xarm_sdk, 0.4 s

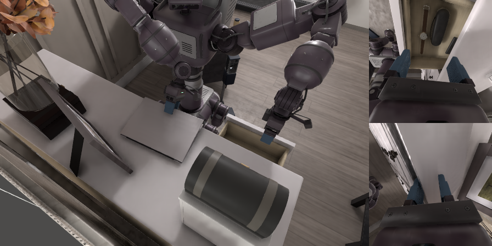R 484 166 1111, 62 5 -78, 78 6 62, 35. L 383 562 1122, 12 0 -99, 99 0 12, 83. Camera 941 524 1829, -49 -31 -82, -53 85 -1
right.set_servo_cartesian([484.0, 165.5, 1110.8, 141.6, -0.1, 94.5])
right.set_gripper_position(313)
left.set_servo_cartesian([383.4, 562.2, 1121.5, 173.1, -0.1, 90.0])
left.set_gripper_position(751)

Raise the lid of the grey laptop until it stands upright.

right.set_servo_cartesian([494.9, 166.5, 1155.2, 138.1, -0.1, 94.6])
right.set_gripper_position(309)
left.set_servo_cartesian([383.3, 562.4, 1121.6, 173.0, -0.1, 90.0])
